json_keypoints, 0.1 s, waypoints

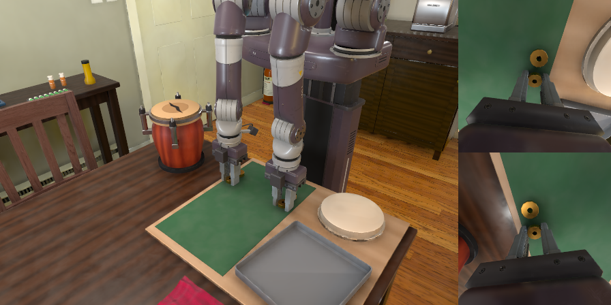R 365 20 27, 1 0 -100, -12 99 0, 28. L 337 202 25, 0 0 -100, -12 99 0, 28. Base. Camera 893 632 597, -56 -65 -51, -75 66 -3
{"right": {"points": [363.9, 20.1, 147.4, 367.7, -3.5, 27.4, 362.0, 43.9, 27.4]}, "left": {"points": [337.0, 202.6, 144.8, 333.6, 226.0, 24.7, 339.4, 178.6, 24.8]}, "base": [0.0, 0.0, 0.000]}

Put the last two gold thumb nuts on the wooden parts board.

{"right": {"points": [363.7, 19.7, 145.8, 365.7, 9.6, 25.8, 363.3, 29.5, 25.8]}, "left": {"points": [336.9, 202.4, 144.0, 335.3, 212.2, 24.0, 337.4, 192.3, 24.0]}, "base": [-0.2, -0.3, 0.000]}
